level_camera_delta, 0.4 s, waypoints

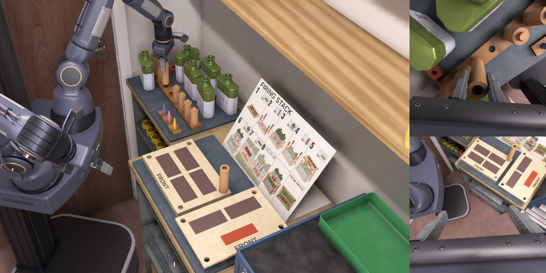R -275 860 848, 21 84 50, 93 0 -38, 110. L -149 1169 1717, 1 100 0, -30 0 -95, 30. Base. Camera 1300, 1 67 74, 100 -1 0

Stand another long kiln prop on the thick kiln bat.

R500500499500500500500 L527395407500500500495 B500500500
